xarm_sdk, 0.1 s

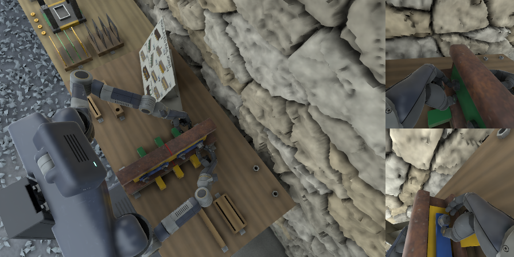R 512 -21 84, 10 99 -5, 90 -11 -42, 36, tips 15 21 125, 24 72 126, 6 72 126, -10 40 66, -21 39 60. L 499 102 89, 1 -71 -71, -100 -1 0, 9, tips 15 -30 124, 15 -64 126, 6 -43 74, -10 -40 66, -21 -39 60. Base. Camera 178 -297 1286, 27 30 -91, 83 -55 7
right.set_servo_cartesian([512.4, -20.8, 84.1, -96.3, -64.9, -0.3])
right.set_gripper_position(322)
right.move_thumb(14.5, 20.7, 124.7)
right.move_index(23.8, 72.0, 125.5)
right.move_middle(5.9, 72.1, 125.5)
right.move_ring(-9.8, 40.2, 65.8)
right.move_little(-21.3, 39.0, 60.0)
left.set_servo_cartesian([498.9, 101.8, 88.8, -180.0, -44.9, -89.5])
left.set_gripper_position(81)
left.move_thumb(15.2, -29.6, 124.3)
left.move_index(15.0, -64.1, 125.5)
left.move_middle(6.4, -43.4, 74.4)
left.move_ring(-9.9, -40.3, 66.4)
left.move_little(-21.3, -39.1, 59.9)
base.move(0.0, 0.0, 0.0)

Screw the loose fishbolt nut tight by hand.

right.set_servo_cartesian([511.8, -17.3, 83.1, -95.0, -81.1, -1.5])
right.set_gripper_position(320)
right.move_thumb(14.6, 20.8, 124.7)
right.move_index(23.8, 71.9, 125.5)
right.move_middle(6.4, 72.6, 125.0)
right.move_little(-21.6, 39.3, 59.9)
left.set_servo_cartesian([498.2, 100.1, 88.7, -180.0, -44.9, -89.7])
left.move_thumb(15.3, -29.8, 124.8)
left.move_index(14.1, -64.2, 125.3)
left.move_middle(6.3, -43.2, 74.7)
left.move_ring(-10.0, -40.2, 66.5)
left.move_little(-20.9, -38.4, 59.4)
base.move(-0.1, 0.0, 0.0)
